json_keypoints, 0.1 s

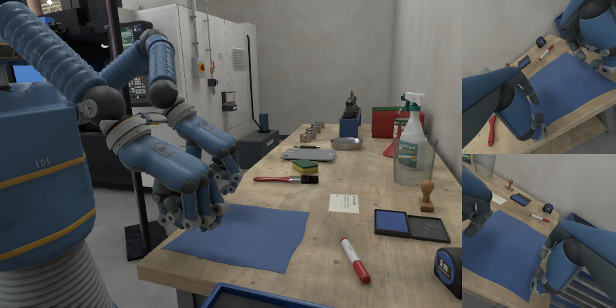R 834 -170 55, 3 6 -100, 100 -1 3, 15, tips 29 46 176, 31 103 179, 11 70 119, -18 64 107. L 789 39 56, 3 6 -100, -100 1 -3, 15, tips 29 -46 176, 31 -103 179, 11 -70 120, -18 -65 107. Camera 1175 -692 368, -40 88 -24, 91 40 -7
{"right": {"points": [830.5, -178.0, 175.1, 816.8, -170.2, 54.9, 851.5, -170.6, 55.9], "thumb": [29.2, 46.0, 175.8], "index": [31.3, 103.0, 178.6], "middle": [10.9, 70.3, 119.5], "ring": [-18.2, 64.4, 106.6]}, "left": {"points": [786.0, 32.7, 175.7, 771.9, 39.6, 55.4, 806.5, 39.3, 56.4], "thumb": [29.1, -46.2, 176.1], "index": [31.2, -103.1, 178.6], "middle": [10.7, -70.3, 119.7], "ring": [-18.4, -64.6, 106.5]}}

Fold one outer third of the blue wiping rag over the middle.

{"right": {"points": [893.5, -197.9, 176.6, 881.0, -177.7, 57.7, 915.4, -178.1, 59.0], "thumb": [29.2, 46.2, 175.5], "index": [31.3, 103.2, 178.4], "middle": [10.1, 70.3, 119.8], "ring": [-18.2, 64.5, 106.5]}, "left": {"points": [781.6, -45.4, 178.6, 767.7, -27.0, 59.6, 801.9, -27.4, 60.5], "thumb": [29.1, -46.1, 176.6], "index": [31.2, -103.1, 178.4], "middle": [10.7, -70.3, 120.1], "ring": [-18.4, -64.5, 106.4]}}
